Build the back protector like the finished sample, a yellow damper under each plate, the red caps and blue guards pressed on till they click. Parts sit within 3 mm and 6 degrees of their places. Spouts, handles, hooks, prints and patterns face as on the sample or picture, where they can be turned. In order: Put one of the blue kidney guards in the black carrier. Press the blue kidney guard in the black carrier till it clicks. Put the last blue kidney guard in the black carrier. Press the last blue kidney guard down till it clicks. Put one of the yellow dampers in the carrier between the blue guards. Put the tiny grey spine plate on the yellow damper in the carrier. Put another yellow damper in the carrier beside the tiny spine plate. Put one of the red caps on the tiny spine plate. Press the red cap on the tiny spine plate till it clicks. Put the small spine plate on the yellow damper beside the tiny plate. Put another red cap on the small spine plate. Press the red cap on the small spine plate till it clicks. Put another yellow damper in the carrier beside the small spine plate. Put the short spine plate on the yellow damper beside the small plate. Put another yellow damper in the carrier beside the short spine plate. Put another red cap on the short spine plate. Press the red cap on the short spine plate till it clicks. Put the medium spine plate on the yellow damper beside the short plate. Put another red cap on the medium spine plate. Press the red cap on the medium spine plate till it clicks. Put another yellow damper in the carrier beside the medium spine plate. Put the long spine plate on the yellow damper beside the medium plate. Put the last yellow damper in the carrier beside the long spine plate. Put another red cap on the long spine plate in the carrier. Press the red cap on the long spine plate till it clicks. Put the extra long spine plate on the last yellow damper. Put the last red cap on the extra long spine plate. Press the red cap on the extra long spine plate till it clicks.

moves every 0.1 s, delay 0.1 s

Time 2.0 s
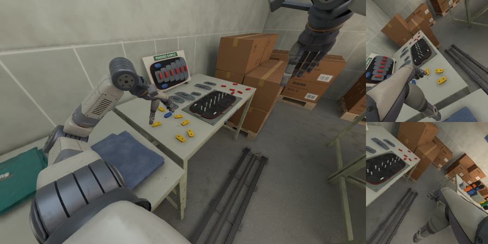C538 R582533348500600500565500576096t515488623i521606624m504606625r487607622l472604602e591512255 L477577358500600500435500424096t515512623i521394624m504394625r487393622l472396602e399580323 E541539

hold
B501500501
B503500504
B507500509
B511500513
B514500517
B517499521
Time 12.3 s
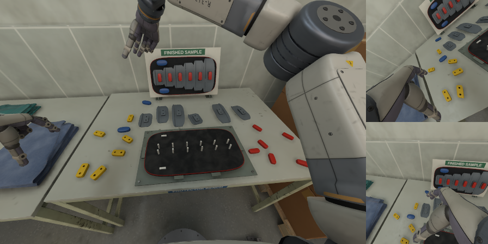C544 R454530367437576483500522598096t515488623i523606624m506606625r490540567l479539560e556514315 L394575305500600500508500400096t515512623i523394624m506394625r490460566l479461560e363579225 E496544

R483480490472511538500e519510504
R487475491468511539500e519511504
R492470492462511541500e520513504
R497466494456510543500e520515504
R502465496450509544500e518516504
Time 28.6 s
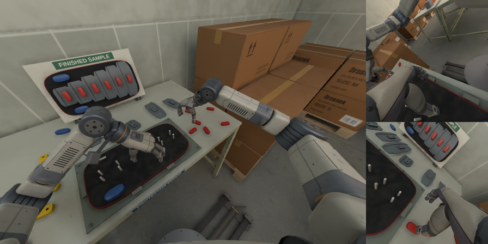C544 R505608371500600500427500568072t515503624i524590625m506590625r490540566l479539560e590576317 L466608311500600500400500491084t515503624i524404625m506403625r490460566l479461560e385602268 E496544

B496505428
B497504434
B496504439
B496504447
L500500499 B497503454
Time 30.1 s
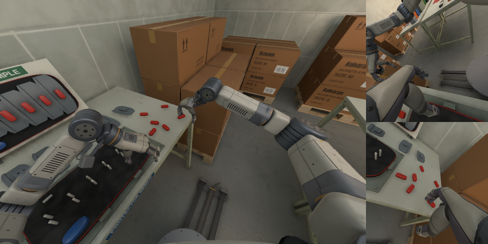C544 R505608371500600500427500568072t515503624i524590625m506590625r490540566l479539560e592576314 L460608310500600500402500478084t515503624i524404625m506403625r490460566l479461560e382601266 E496544

L466501497500481500500
L466501497500481500500
L466501497500481500500
L466501496500481501500e481476459
L466501496500480501500e484474459
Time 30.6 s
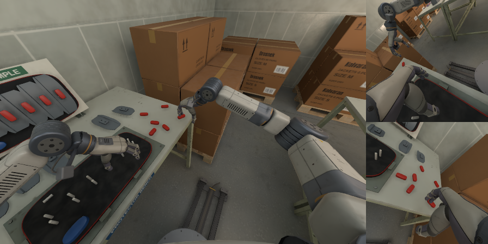C544 R505608371500600500427500568072t515503624i524590625m506590625r490540566l479539560e593576314 L442609308500600500416500445084t515503624i524404625m506403625r490460566l479461560e369592244 E496544

L466501497500480500500e487475459
L466501497500481500500e495487463
L467502496500482500500
L466502496500481500500
L465501497500480501500
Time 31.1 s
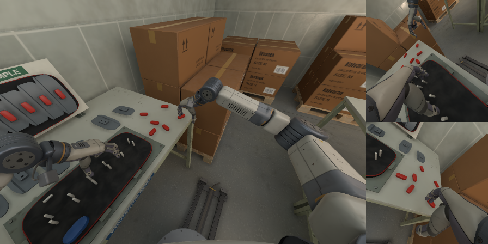C544 R505608371500600500427500568072t515503624i524590625m506590625r490540566l479539560e593576314 L424609306501600500440501420084t515503624i524404625m506403625r490460566l479461560e365584224 E496544

L465501497500480501500
L465501496499480501500
L466502496499481500500
L466501496500481500500
L466501496500480501500
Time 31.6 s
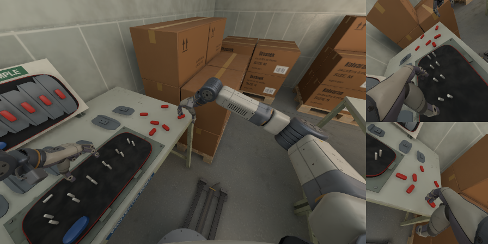C544 R505608371500600500427500568072t515503624i524590625m506590625r490540566l479539560e593576314 L405610304501600500473500404084t515503624i524404625m506403625r490460566l479461560e372595212 E496544

L466501497500480501500
L466501497500481500500
L466502496499481500500
L466501497499481501500
L466501497500481501500
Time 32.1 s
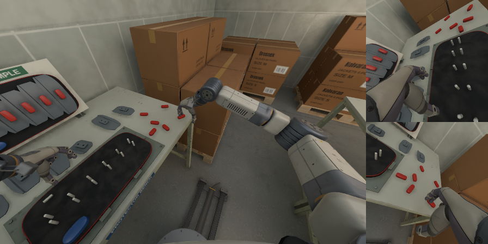C544 R505608371500600500427500568072t515503624i524590625m506590625r490540566l479539560e593576314 L387610302501600500509500400084t515503624i524404625m506403625r490460566l479461560e377600206 E496544

L466501497500481501500
L466501497500481500500
L466501497500481500500
L466501496500480501500
L466501496500480501500
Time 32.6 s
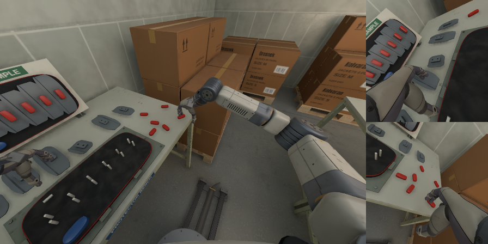C544 R505608371500600500427500568072t515503624i524590625m506590625r490540566l479539560e593576314 L369611300501600500544500410084t515503624i524404625m506403625r490460566l479461560e379602205 E496544

L466501497500481500500
L466501497500481500500e495495504
L467501497500481501500
L466501496500481501500
L466500497500481500500
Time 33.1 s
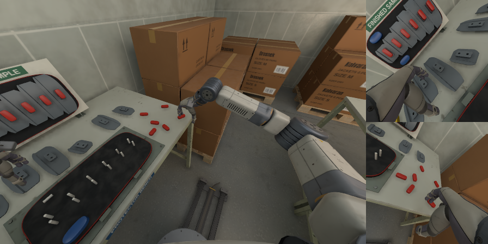C544 R505608371500600500427500568072t515503624i524590625m506590625r490540566l479539560e593576314 L350611298500600500573500431084t515503624i524404625m506403625r490460566l479461560e377600207 E496544

L466500497500481500500
L467501496499481501500
L466501496499480501500
L466501497500480500500e491490510
L466501497500481500500e491488510
